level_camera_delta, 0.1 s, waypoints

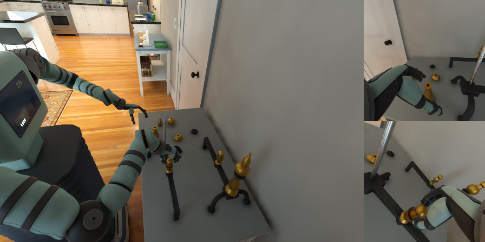R -18 617 454, 0 100 -1, 95 0 30, 38, tips 12 14 104, 18 65 105, 3 65 105. L -198 601 716, 47 77 -44, -68 0 -73, 73, tips 13 3 105, 18 -82 106, 3 -82 106. Base. Camera 1552, 4 64 77, 100 -6 0

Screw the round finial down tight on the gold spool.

R498500498501404502499t500500500i500501499m500500501 L500500500500500500499t500500500i500500500m500500500 B500500500
